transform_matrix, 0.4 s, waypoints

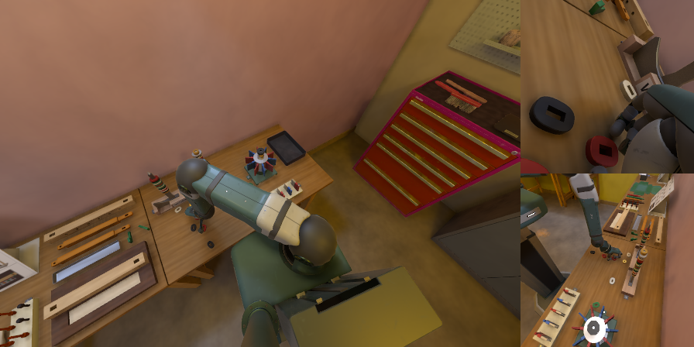R 442 363 -1, 11 -7 -99, 61 79 1, 23, tips 16 20 106, 16 74 107, 6 43 74. Base. Camera 6 150 978, 50 -18 -84, -33 -94 0
matrix: -0.783 0.613 0.106 0.442 0.609 0.790 -0.070 0.363 -0.127 0.010 -0.992 -0.001; gripper: 0.023; thumb: 0.016 0.020 0.106; index: 0.016 0.074 0.107; middle: 0.006 0.043 0.074
base: 0.000 0.000 0.000

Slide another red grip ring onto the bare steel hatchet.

matrix: -0.856 0.221 0.468 0.444 0.194 0.975 -0.106 0.365 -0.479 0.000 -0.878 -0.001; gripper: 0.018; thumb: 0.017 0.023 0.106; index: 0.018 0.068 0.108
